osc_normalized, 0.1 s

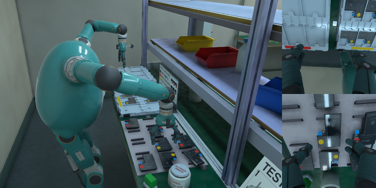R 382 -454 54, 1 0 -100, 100 -1 1, 87, tips 0 -53 145, 12 51 147, -12 51 146. L 315 318 211, 0 1 -100, 0 -100 -1, 126, tips 0 75 145, 12 -74 147, -12 -74 147. Base. Camera 48 -1344 709, 22 89 -40, 97 -23 1

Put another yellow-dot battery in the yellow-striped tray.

[0.004, 0.001, -0.043, 0.003, -0.014, 0.008, -0.38, 0.000, 0.000, 0.000, 0.000, 0.000, 0.000, 0.000, 0.000, 0.000, 0.000, 0.000, 0.000, 0.000, 0.000, 0.000, -1.00, 0.000, 0.000, 0.000, 0.000, 0.000, 0.000, 0.000, 0.000, 0.000, 0.000, 0.000, 0.000]
